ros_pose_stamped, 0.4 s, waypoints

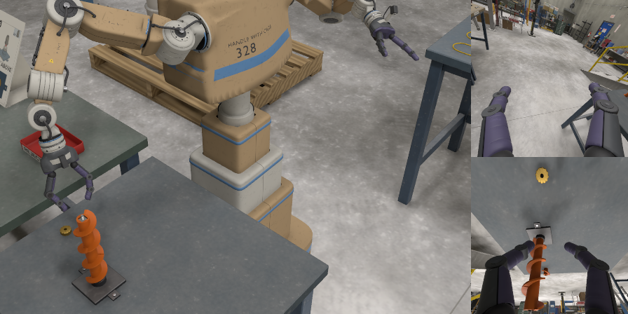R 61 -695 172, 35 -6 -93, 17 99 0, 49, tips 0 -33 146, 0 33 147. L 421 295 299, 86 -42 -29, -31 -88 36, 126, tips 0 75 146, 0 -74 147. Base. Camera 1057 -1205 1162, -51 58 -63, 75 66 -1
right_pose: {position: {x: 0.0614, y: -0.6952, z: 0.1722}, orientation: {x: 0.085, y: 0.980, z: -0.014, w: 0.181}}
right_gripper: {position: 0.0494}
right_thumb: {thumb_x: 0.0000, thumb_y: -0.0331, thumb_z: 0.1462}
right_index: {index_x: 0.0000, index_y: 0.0329, index_z: 0.1469}
left_pose: {position: {x: 0.4205, y: 0.2947, z: 0.2986}, orientation: {x: 0.803, y: -0.030, z: 0.543, w: 0.244}}
left_gripper: {position: 0.1261}
left_thumb: {thumb_x: 0.0000, thumb_y: 0.0746, thumb_z: 0.1460}
left_index: {index_x: 0.0000, index_y: -0.0741, index_z: 0.1465}
base: {forward: 0.0000, left: 0.0000, turn_left: 0.000}

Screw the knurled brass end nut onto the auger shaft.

right_pose: {position: {x: 0.0269, y: -0.7015, z: 0.1298}, orientation: {x: -0.142, y: 0.985, z: 0.014, w: 0.094}}
right_gripper: {position: 0.0498}
right_thumb: {thumb_x: 0.0000, thumb_y: -0.0333, thumb_z: 0.1462}
right_index: {index_x: 0.0000, index_y: 0.0331, index_z: 0.1470}
left_pose: {position: {x: 0.4208, y: 0.2946, z: 0.2984}, orientation: {x: 0.803, y: -0.030, z: 0.543, w: 0.244}}
base: {forward: -0.0001, left: -0.0001, turn_left: 0.000}
